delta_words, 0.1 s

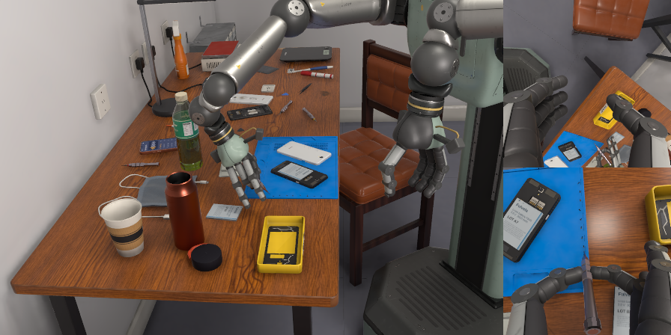R -42 721 1186, 49 87 -6, -13 0 -99, 5, tips 0 -13 129, 23 81 144, 0 10 131, -23 81 144. L 245 553 862, -16 98 -8, -90 -18 -40, 52, tips 0 36 145, 23 -34 146, 0 -34 146, -23 -34 146. Base. Camera 770, -4 49 87, 100 8 0

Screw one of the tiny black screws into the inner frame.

R right 1 down 3 near 1 close 5t500522481i500501500m500467471r500501500 L right 0 close 1t500500500i500500500m500500500r500500500 B500500500
